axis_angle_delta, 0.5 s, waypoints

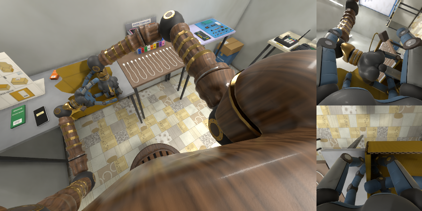R 659 60 833, 3 0 -100, 67 74 2, 11, tips 0 -18 173, 14 2 172, 2 13 172, -14 -4 171. L 621 81 983, 13 -97 19, -89 -19 -41, 195, tips 0 110 179, 110 0 179, 0 -110 179, -90 4 182. Base. Head -26 61. Camera 93 -27 1495, 43 -22 -87, -44 -90 0

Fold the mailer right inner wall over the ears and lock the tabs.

right position: -1.1 -0.1 0.1; rotation: 0.72 -0.58 0.38 0.2; gripper: 0.0; thumb: -0.1 1.8 -1.2; index: -2.2 -0.3 -1.4; middle: -0.2 -2.5 -1.9; ring: 2.4 0.4 -1.8
left position: -1.7 4.5 2.9; rotation: 0.30 0.93 -0.20 3.8; thumb: 0.0 0.0 0.0; index: 0.0 0.0 -0.1; middle: 0.0 0.0 0.0; ring: -5.1 1.8 -2.4
base: 0.0 0.0 0.1
